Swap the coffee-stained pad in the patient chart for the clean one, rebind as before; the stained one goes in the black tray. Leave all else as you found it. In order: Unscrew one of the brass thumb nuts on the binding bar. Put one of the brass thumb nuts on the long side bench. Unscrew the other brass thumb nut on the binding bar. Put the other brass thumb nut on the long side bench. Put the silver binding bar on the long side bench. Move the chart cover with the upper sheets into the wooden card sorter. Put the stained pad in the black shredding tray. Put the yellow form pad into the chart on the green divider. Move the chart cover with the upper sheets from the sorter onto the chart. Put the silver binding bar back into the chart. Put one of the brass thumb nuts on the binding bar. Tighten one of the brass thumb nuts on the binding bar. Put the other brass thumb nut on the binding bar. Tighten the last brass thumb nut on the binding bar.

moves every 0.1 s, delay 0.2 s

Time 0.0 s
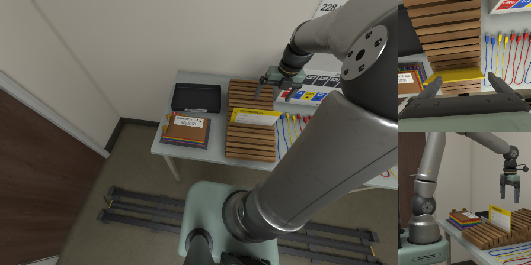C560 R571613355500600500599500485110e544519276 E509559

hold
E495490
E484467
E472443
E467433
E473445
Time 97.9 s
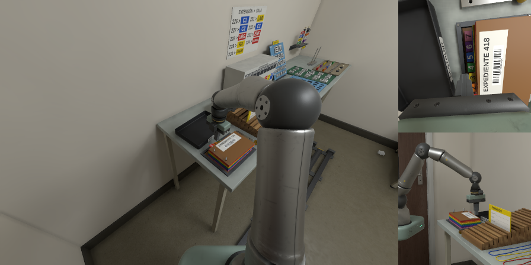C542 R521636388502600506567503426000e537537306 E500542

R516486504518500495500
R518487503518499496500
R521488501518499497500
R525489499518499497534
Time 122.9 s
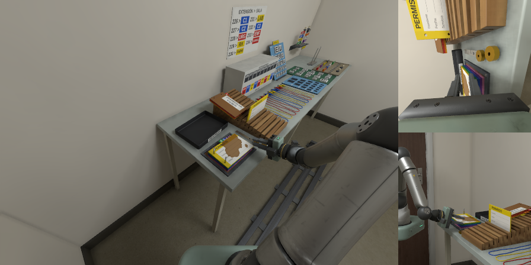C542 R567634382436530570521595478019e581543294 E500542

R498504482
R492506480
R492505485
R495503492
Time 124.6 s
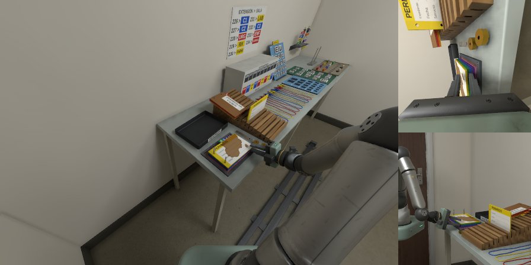C542 R563638375436531570521595477019e580542293 E500542

R499492501500500501500
R498491501501500501500
R497492501502500501500
R495493501502500502500
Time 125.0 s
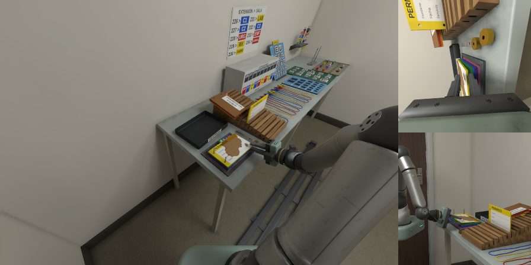C542 R563636376436531570521595477019e579541292 E500542

R490496500504500504500
R486498499506500505500e509505501
R484500496505500505500
R483500493503500504500
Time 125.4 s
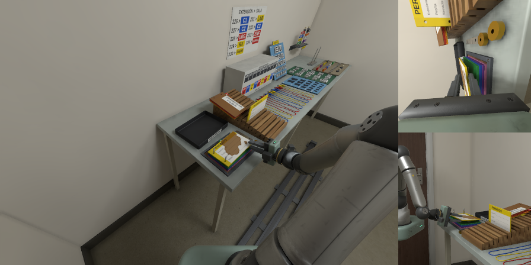C542 R559633376434524571517597482020e579541292 E500542

R482500491502500502500
R483500490502500501500
R483501489
R483501489501500501500
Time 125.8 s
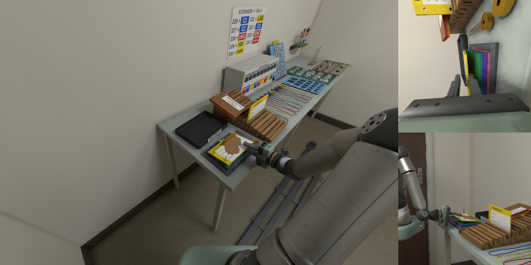C542 R552633373434518573512598487020e580542292 E500542

R483500489501500502500
R483500490
R487500493501500501500
R491500495
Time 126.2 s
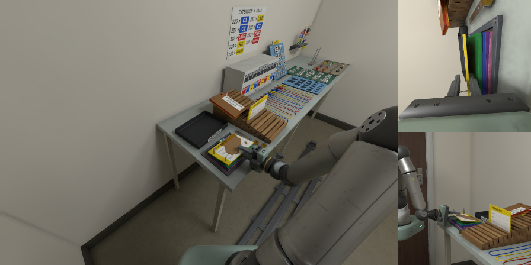C542 R544634368433515573510599489020e579541291 E500542

R496501497
R499501499500499500481
R501503500
R501505500
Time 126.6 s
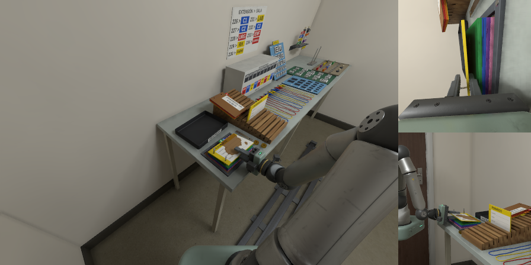C542 R541634366433514573510599489019e578540292 E500542

R500504499
R500502499
hold
hold
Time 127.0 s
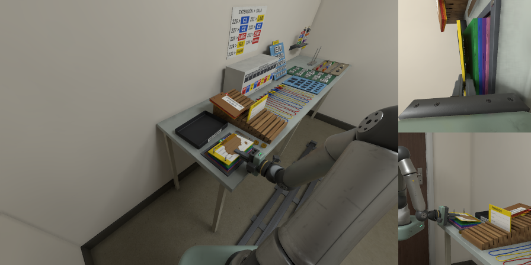C542 R541635366433514573510599489004e579542293 E500542

hold
hold
hold
R501500499
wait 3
R501500499502500501500
R501499499504500503500
R501498500504500503500
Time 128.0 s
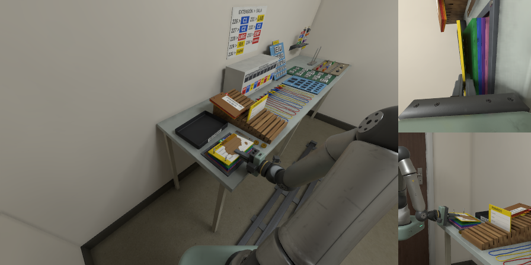C542 R541635366433514573509599489004e580542293 E500542

R501498500503500503500
hold
R500499500501500501500
R499495500
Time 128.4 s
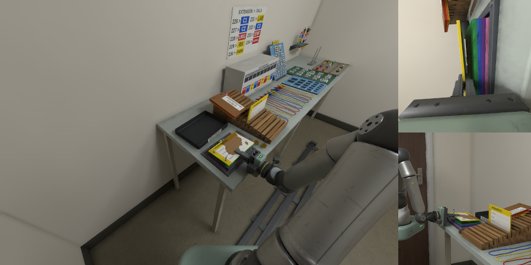C542 R542635366433508574505600494004e583544294 E500542

R499490500
R499486500
R500485500
R500485500
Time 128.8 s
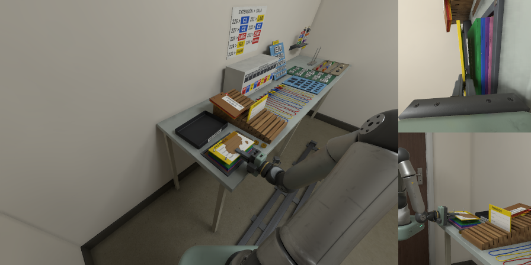C542 R542633366433507574504600495004e582543293 E500542

R500486500
R500492500
hold
R500500500
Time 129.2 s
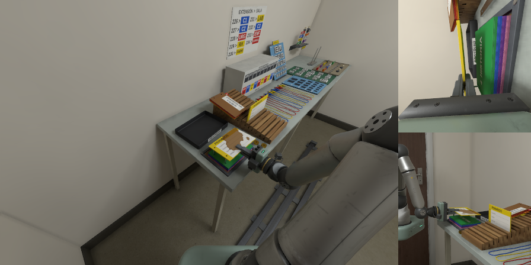C542 R542627366433507574505600495004e577538289 E500542

hold
R499499500
R495497503501501499500
R488494507501502498500
R476492515501505496500
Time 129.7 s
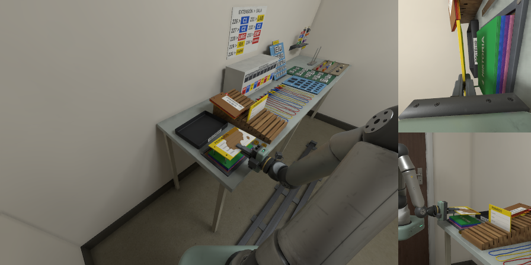C542 R541626366433507574505600495004e576538288 E500542

R467491523500506493500
R463494529499506491500
R463497533498505489500
R464502537497504488500
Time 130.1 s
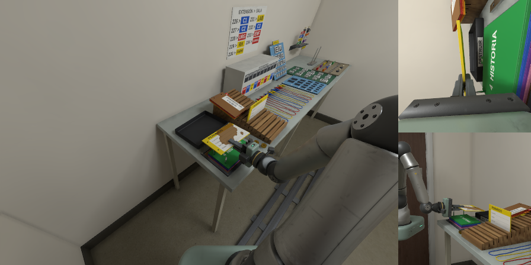C542 R532623372438510578511599495004e568534289 E500542

R466506539495502489500
R469510541493501490500
R472512542491499491500
R475515542489497495500
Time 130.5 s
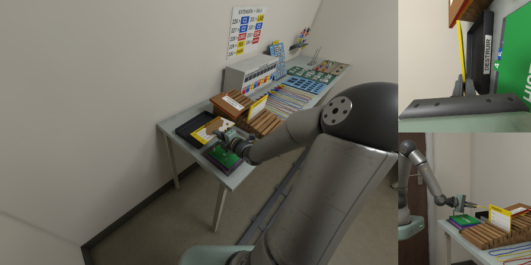C542 R516623388445524580527596489004e557533293 E500542

R479516540487495499500
R485513532487495502500
R493509523489496504500
R498508514494498504500
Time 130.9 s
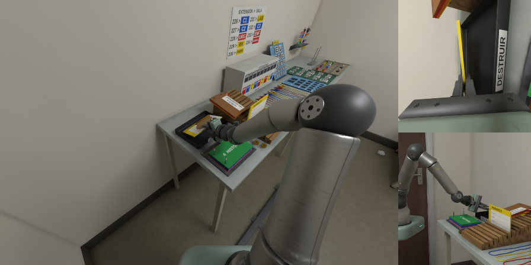C542 R504630407444542572535590475004e558540306 E500542

R499508508498500502500
R498506503499500501500
R500504502
hold
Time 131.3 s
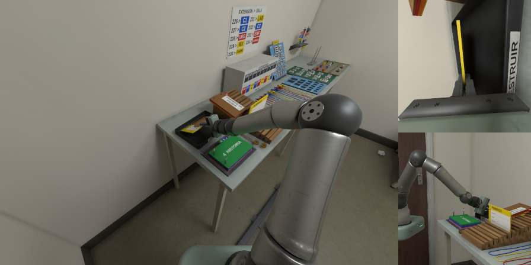C542 R502634414440546565532589467004e565547313 E500542

hold
hold
R499497501500500500520
R498494502
R498494502
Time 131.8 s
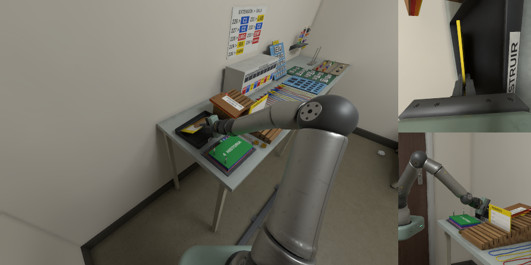C542 R502635414440547565532588466004e566548314 E500542

R499497501500500499533
R500500500498502495500
R501501499496505491500
R501502498495507489500
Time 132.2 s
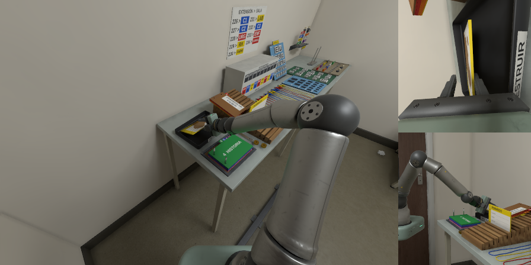C542 R501633415440547565533588466055e565548313 E500542

R502503497494508487500
R503503497494508485500
R504503496494508485500
R503506496494508485500
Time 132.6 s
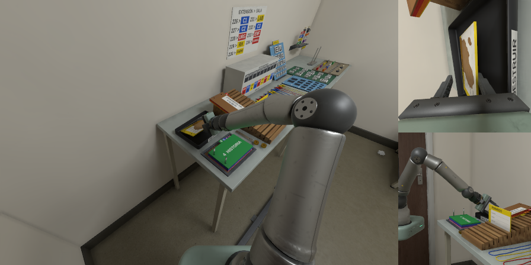C542 R501634414455561566542579456058e558543310 E500542

R503509497494507484500
R502511497494506484500
R504510497495505485500
R504507496496504487500
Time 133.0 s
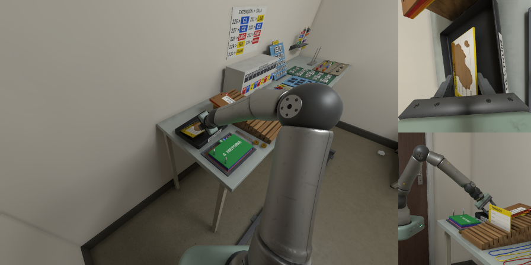C542 R503636413479575563554563444058e549540310 E500542

R505504495497504490500
R505497495
R504489495502501501467
R504477496506500506500
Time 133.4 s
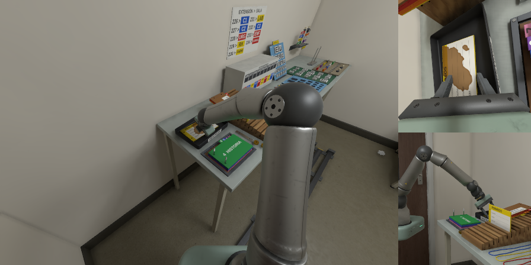C542 R505640411498581559560548436058e542541311 E500542

R501468498509499510500
R502469498508498510500
R501478499506499508500
R500489500
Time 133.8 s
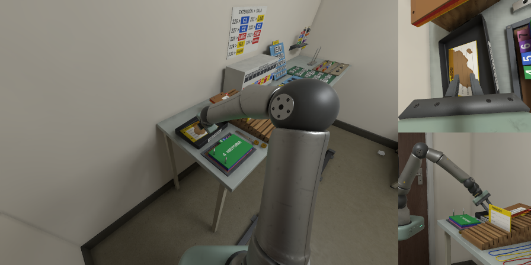C542 R506630409493576565556557440025e542535303 E500542

R499496500501499501500
hold
hold
hold
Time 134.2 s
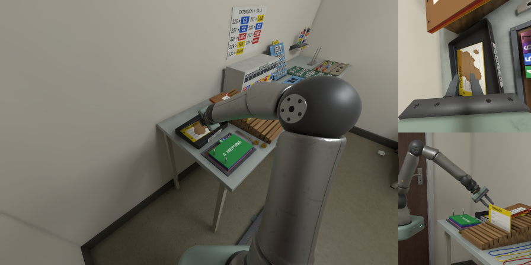C542 R507624409486571569553564444025e543533298 E500542

hold
R503501499500501506500
R505502498501503512500
R508502498502504515500
R507500498502504517500e484496493
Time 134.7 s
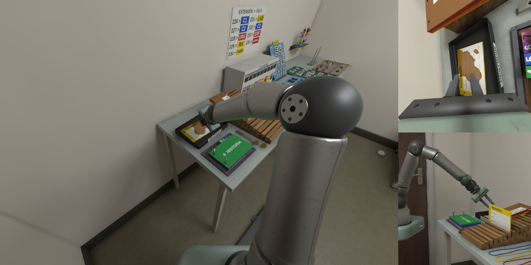C542 R507624409484570569550566444025e544533298 E500542

R511498498502506518500e490497495
R512496499503507517500
R512495500503508516500
R512495501503509515500
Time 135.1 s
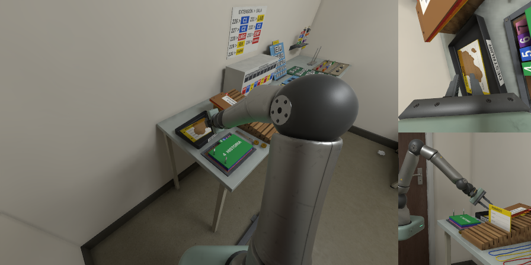C542 R511625408472563573527578444025e538531295 E500542

R513494501503509515500
R513494501503510515500
R513493502503511514500
R513493502504511514500
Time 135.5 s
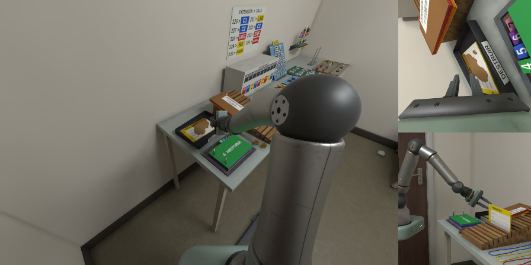C542 R516622408468552580500584446025e538531294 E500542

R514492502504512514500
R514493502503512513500
R514492503504512512500
R514492503504512512500
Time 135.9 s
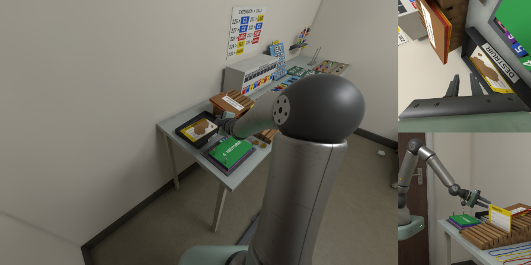C542 R522619408473540587472584453025e539530294 E500542

R514493503504513513500
R515493503504513513500
R515494503504513512500
R515495503504514511500
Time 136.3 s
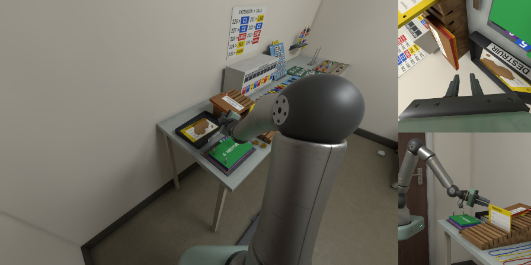C542 R528616410482532593451579463025e538530294 E500542

R514495503504514511500
R515495503504513511500
R516496503504514511500
R515497503504514511500
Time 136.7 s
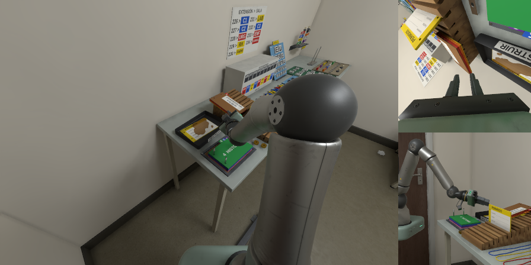C542 R534613411497524597431570481025e537531295 E500542

R514498503504514511500
R515498503504514511500
R515498503504514511500
R515500503504514511500
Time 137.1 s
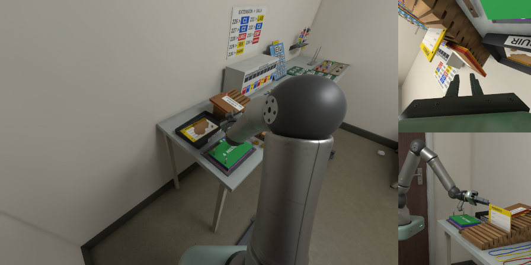C542 R541612412514519597418557501025e536532297 E500542

R514501503505514510500
R515501502505514510500e492505509
R515503502505514511500
R514504502505514511500
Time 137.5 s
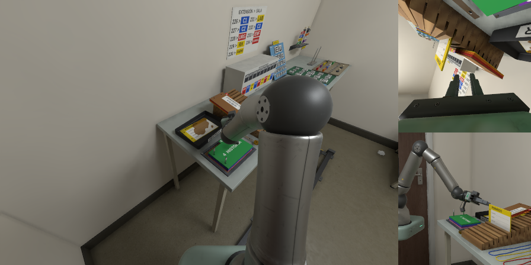C542 R549611414534516593412540525025e534533300 E500542

R514505503504514510500
R514506502504514510500
R514507502505514510500
R514508502505514510500
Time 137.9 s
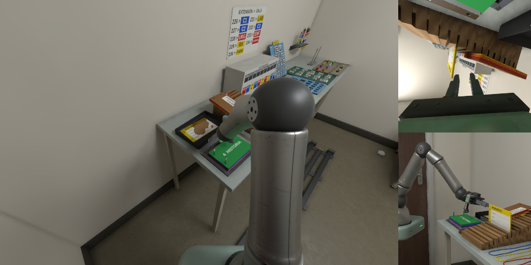C542 R555613415550516585414523546025e532536305 E500542

R513509502505514510500
R512510502505513509500
R508506501504508506500
R503502500501503502500
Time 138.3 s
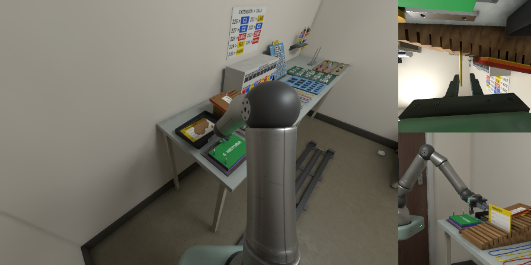C542 R561616415563519575423508563025e531540310 E500542

R501500500
R500501501500500500500
R500500500
hold
